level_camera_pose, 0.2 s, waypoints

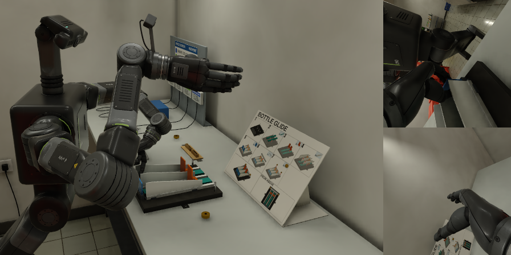R 76 175 912, 75 11 65, 64 8 -76, 96, tips 15 -12 123, 21 106 124, 4 106 125, -13 107 122, -28 104 102. L -202 651 1237, 8 84 -54, 93 13 33, 18, tips 15 -30 124, 24 -63 125, 6 -63 125, -10 -41 64, -21 -39 58. Base. Camera 721, 1 35 94, 100 -2 0
R519544478575511565564508424096t500500500i500500500m500500500r500500500l500500500 L449663559508584446593513533018t500500500i500500500m500500500r500500500l500500500 B500500500

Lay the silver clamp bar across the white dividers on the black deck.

L449662559508584446593513533018r500500501l500500501
